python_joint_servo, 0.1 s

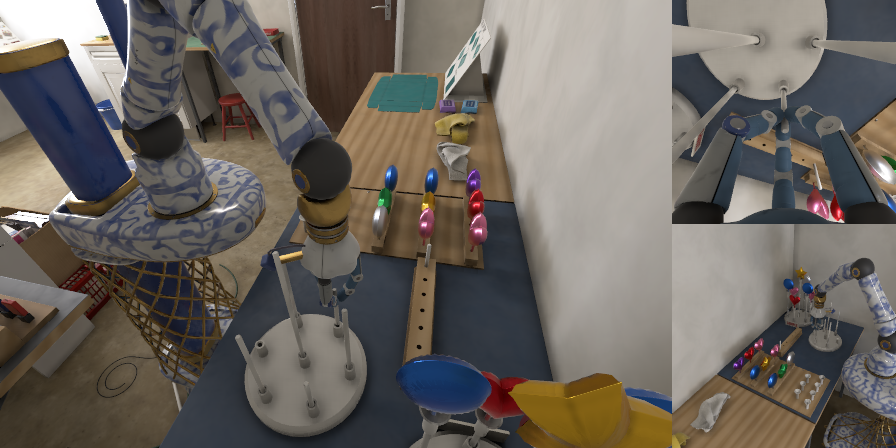R joints 18 33 -9 103 7 46 -121, 478 -190 137, -1 1 -100, 0 100 1, 3, tips 0 -9 147, 8 4 148, -9 4 148. Torso joints 574. Base. Camera 601 -533 600, -23 73 -64, 97 24 -7
arm.servo_j([0.312, 0.569, -0.155, 1.799, 0.126, 0.801, -2.107])
arm.gripper.move(0.003)
arm.move_thumb(0.000, -0.009, 0.147)
arm.move_index(0.008, 0.004, 0.148)
arm.move_middle(-0.009, 0.004, 0.148)
torso.move(0.574)
base.move(0.000, 0.000, 0.000)

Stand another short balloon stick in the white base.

arm.servo_j([0.324, 0.586, -0.146, 1.810, 0.135, 0.777, -2.120])
arm.gripper.move(0.000)
arm.move_thumb(0.000, -0.003, 0.144)
arm.move_index(-0.006, -0.001, 0.140)
arm.move_middle(0.006, -0.002, 0.140)
